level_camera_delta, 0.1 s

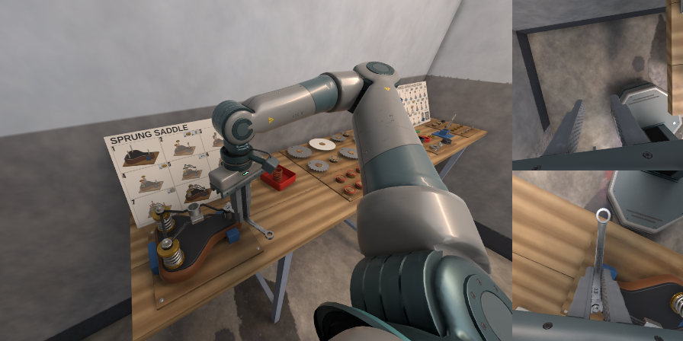R -37 382 340, 2 100 1, -69 2 -72, 14. L -521 303 122, 0 100 0, 86 0 51, 44. Base. Head -38 35. Camera 487, 0 57 82, 100 0 0

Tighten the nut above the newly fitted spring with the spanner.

R501499503498488502486 L499500499500500500500 B500500500 E500500
